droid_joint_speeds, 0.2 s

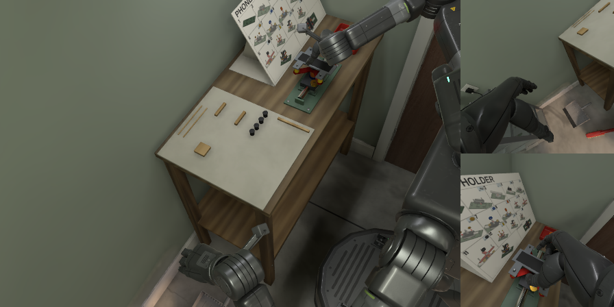R joints 120 47 -113 112 60 -102 152, 534 -303 979, 45 -3 -89, 11 -99 9, 40, tips 15 9 124, 15 84 126, 6 43 73, -10 39 64, -21 38 58. L joints 17 66 25 122 70 -98 20, 396 429 987, 0 0 -100, -100 0 0, 96, tips 15 12 123, 21 -106 124, 4 -106 125, -13 -107 122, -28 -104 102. Torso joints 224. Base. Camera 114 592 1926, 38 -40 -84, -82 -57 -10

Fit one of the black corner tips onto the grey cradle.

[0.04, 0.01, 0.02, 0.07, -0.10, 0.25, -0.58, 0.59, 0.000, 0.000, 0.000, 0.000, 0.000, 0.000, 0.000, 0.000, 0.000, 0.000, 0.000, 0.007, 0.000, 0.000, 0.000, 0.00, 0.00, 0.00, 0.00, 0.00, 0.00, 0.00, 0.00, 0.000, 0.000, 0.000, 0.000, 0.000, 0.000, 0.000, 0.000, 0.000, 0.000, 0.000, 0.000, 0.000, 0.000, 0.000, 0.000, 0.000, 0.000, 0.00]
